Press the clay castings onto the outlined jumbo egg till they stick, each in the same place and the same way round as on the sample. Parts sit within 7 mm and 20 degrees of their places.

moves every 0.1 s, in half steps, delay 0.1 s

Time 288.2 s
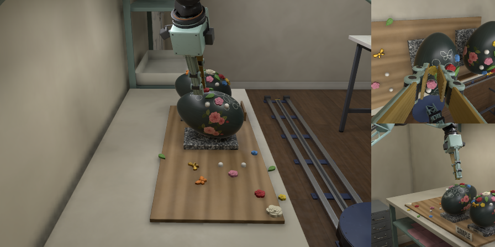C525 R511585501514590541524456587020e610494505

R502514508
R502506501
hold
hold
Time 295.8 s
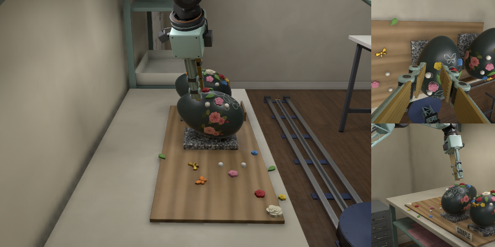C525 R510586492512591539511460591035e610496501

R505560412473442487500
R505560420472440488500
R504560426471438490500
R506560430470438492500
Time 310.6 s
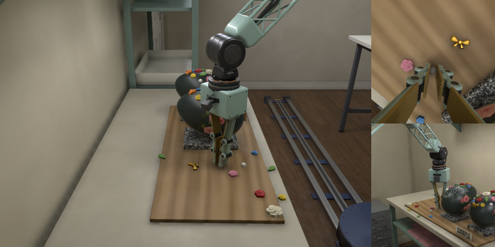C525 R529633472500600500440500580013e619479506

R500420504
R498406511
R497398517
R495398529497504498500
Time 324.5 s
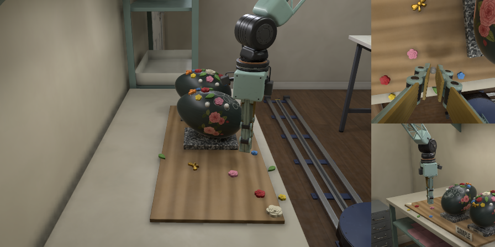C525 R548617473499600500532501595013e634459508

R511408557495502501500
R512416572488504505500
R509430584479504509500
R505438591471506511500
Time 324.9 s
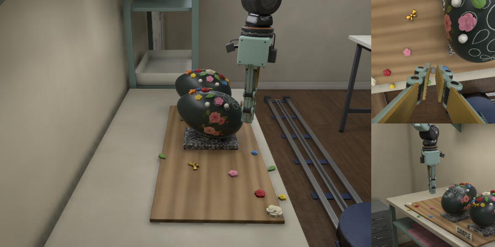C525 R550599488494599491534511594013e645443523

R500450595468508511500
R497460596467508513500
R493472591467506513500
R493476588467506513500
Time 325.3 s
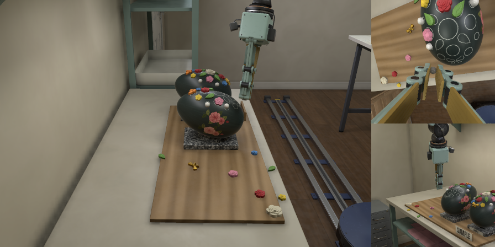C525 R550590508482593468536537586013e653434544

R489484591468506511500
R484490595467506513500
R474498596467506513500
R467510592468506511500
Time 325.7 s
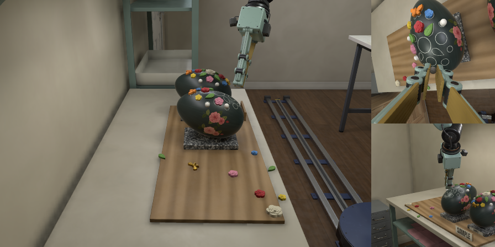C525 R546587531471579445535562570013e652434564

R464528562476504509500
R464542526483502506500
R475540495
R486528485499502502500
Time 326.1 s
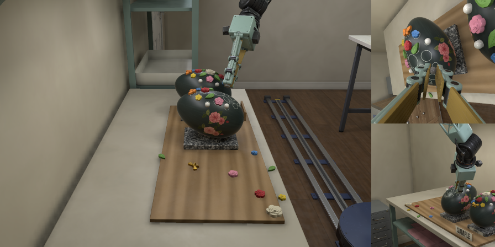C525 R540594536468571437534570563013e642444575

R496510486501502503500
R499504495
hold
hold
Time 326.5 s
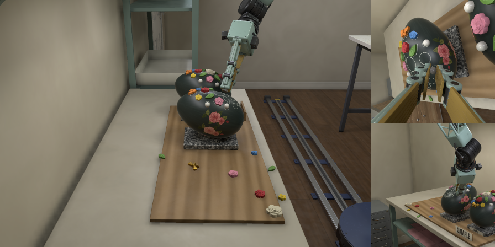C525 R539596535467571438533571562013e641445574

R497506494
R495510488
R495512488
R496508491
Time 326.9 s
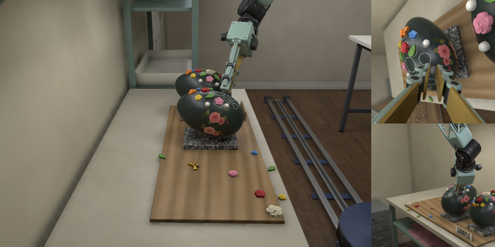C525 R538598533467571438533571563013e639446573

R497506494
R498506496
R499504497
hold
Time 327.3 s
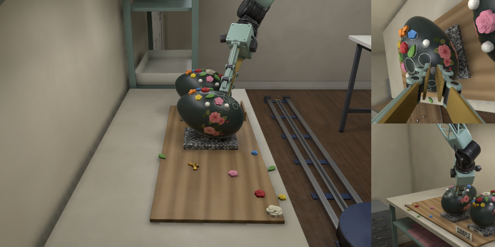C525 R538599532467571438533571562013e639446572

hold
R500502500
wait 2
R500500500
R500500500500500500510
hold
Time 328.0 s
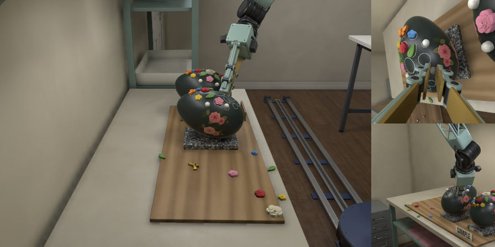C525 R538599532467571438533571562013e638447572

hold
hold
R500498500
R500498500500500500493
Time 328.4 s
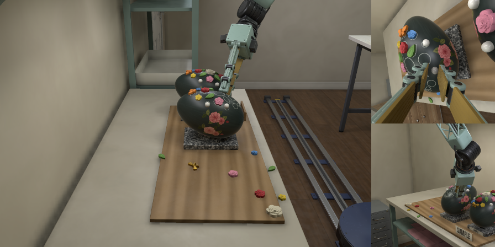C525 R538599532467571438533571562023e638447572

hold
hold
hold
hold
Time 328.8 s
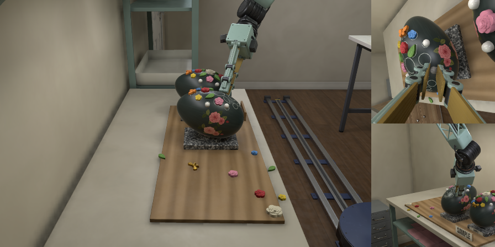C525 R538598532467571438533571562016e639446572

hold
R500498500
R502496501
R502496501
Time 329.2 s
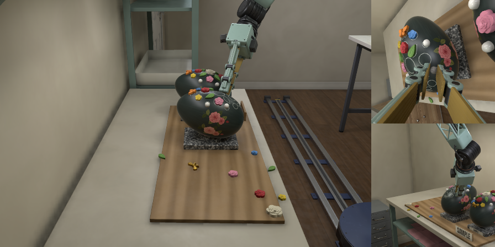C525 R538598532467571438533571562016e639446572

R501496503
hold
hold
hold
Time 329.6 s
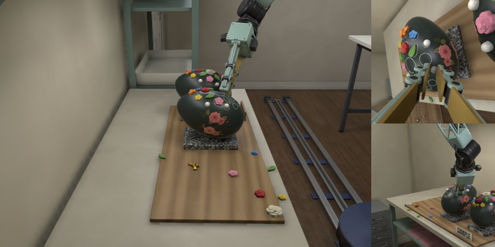C525 R538598533467571438533571562016e639446573

hold
hold
hold
R502498501
hold
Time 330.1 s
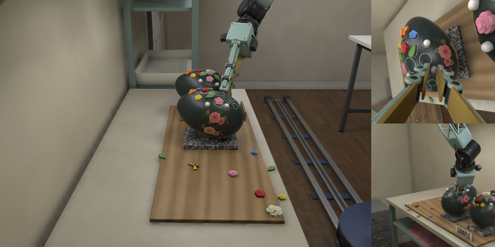C525 R538597533467571438533571562016e639446573

hold
hold
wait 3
R500498500
R498498499
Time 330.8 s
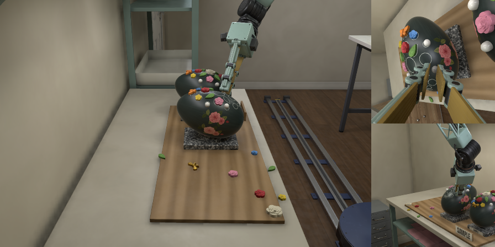C525 R538597533467571438533571562016e639446573

hold
R499502497
hold
R498502496
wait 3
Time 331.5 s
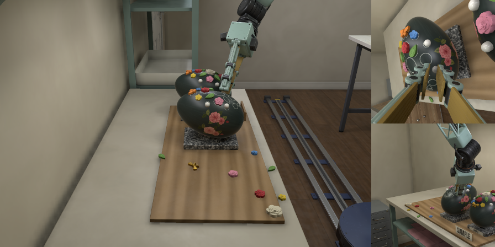C525 R538597533467571438533571563016e639446572

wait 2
R499502497
hold
R500500500
R500500500500500500504
hold
R502502501
R501504503
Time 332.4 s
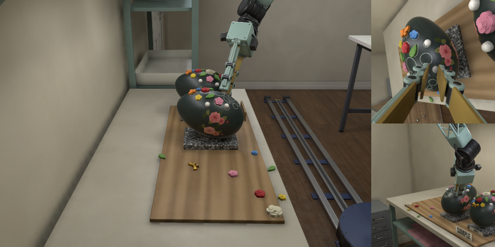C525 R538597533467571438533570563021e640446572

R501504503
hold
hold
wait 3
R506488510
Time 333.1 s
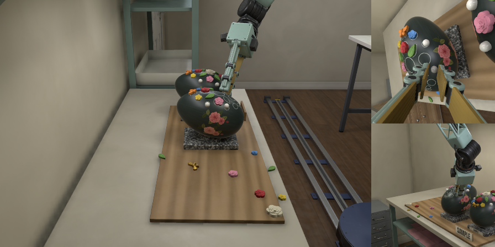C525 R538598533467571438533571563021e639446573

R512474519500500500519
R517452507506496501500
R515440483513492501500
R510442439525484501500
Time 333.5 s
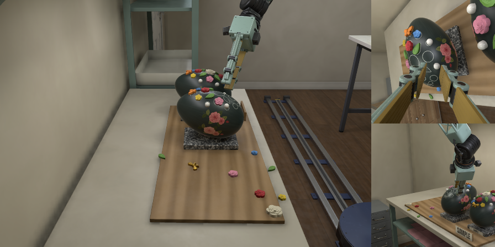C525 R541589534468573440531568566039e647439571

R504456403535478500500
R496476384542474499500
R494490388542472499500
R494504395538470499500
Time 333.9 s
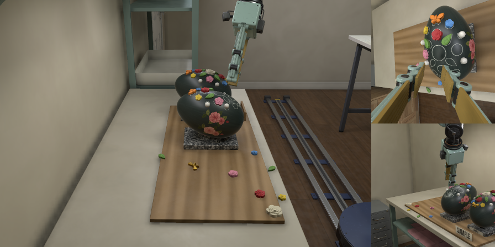C525 R541582512478588457517546587040e652434551

R493520396537468496500
R493530396538466494500
R492544394539466493500
R492556394537466492500
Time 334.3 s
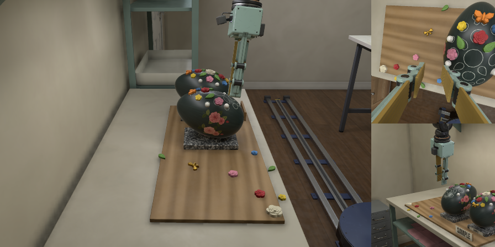C525 R540588489491598480495519598040e644443529

R492570398533468491500
R494580406526474492500
R497590417515482495500
R496596431505492499500
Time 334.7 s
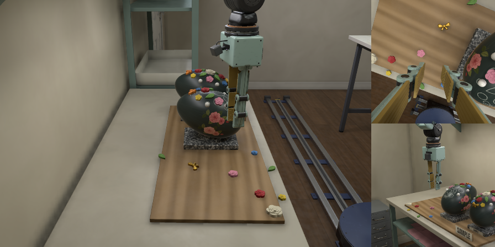C525 R538605469501600500476500597040e632461507

R498592448502498501500
R499586462
R500574479496500502500
R501558491
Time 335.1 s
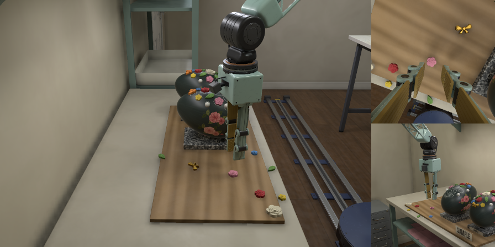C525 R538623460501600502475499597040e626473499

R501540498
R500526500
hold
hold
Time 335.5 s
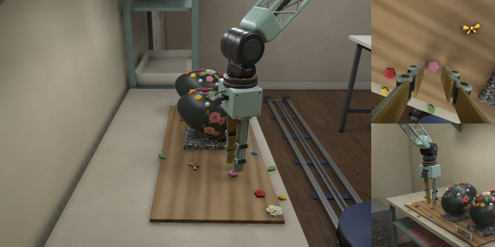C525 R538630459500600500475500597040e624475498

hold
hold
R501512503
R501524503
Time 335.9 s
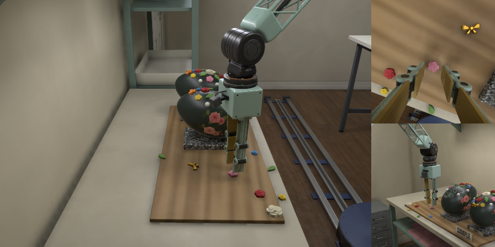C525 R538631460500600500475500597040e624475498

R499528502
R498522499
R500514500
R500512500
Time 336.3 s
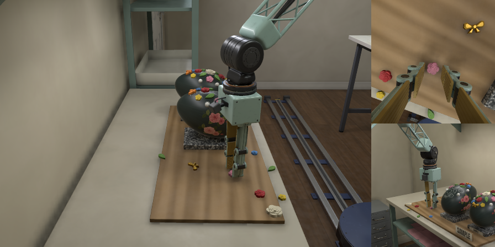C525 R538635460500600500475500597040e622478498

hold
hold
R500500500500498500485
hold
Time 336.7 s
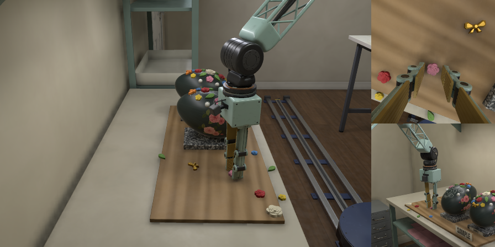C525 R538636460500600500475500597040e622478498

R500500500500500500500
hold
R500500500500500500494
R500500500
R500496500
